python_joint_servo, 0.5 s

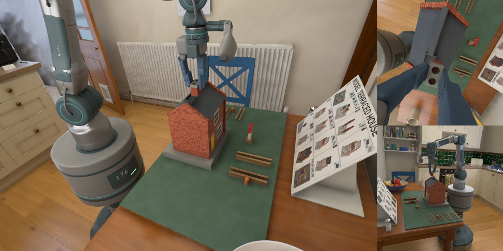R joints -29 7 102 0 71 106, 432 223 1075, 0 1 -100, 98 21 0, 25. Torso joints 87. Base. Camera 774 -278 1341, -52 63 -57, 81 58 -9
arm.servo_j([-0.503, 0.127, 1.780, 0.007, 1.233, 1.855])
arm.gripper.move(0.025)
torso.move(0.087)
base.move(0.000, 0.000, 0.000)

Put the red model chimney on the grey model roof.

arm.servo_j([-0.522, 0.084, 1.855, 0.012, 1.212, 1.924])
arm.gripper.move(0.017)
